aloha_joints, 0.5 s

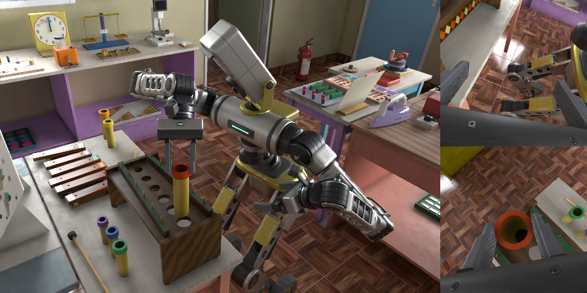R joints 117 9 -78 80 -84 75 29, 472 112 1090, 41 47 -78, 75 -66 1, 45. L joints -9 57 41 131 -47 97 -42, 245 239 948, -1 -85 -53, -100 -1 3, 110. Torso joints 264. Base. Camera 921 652 1599, -62 -57 -53, -69 72 4
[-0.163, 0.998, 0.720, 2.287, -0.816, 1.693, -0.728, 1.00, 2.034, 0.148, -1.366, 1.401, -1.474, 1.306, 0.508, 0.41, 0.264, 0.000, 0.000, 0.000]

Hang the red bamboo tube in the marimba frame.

[-0.163, 0.997, 0.720, 2.287, -0.816, 1.693, -0.728, 1.00, 1.991, 0.158, -1.384, 1.456, -1.501, 1.261, 0.511, 0.32, 0.264, 0.000, 0.000, 0.000]
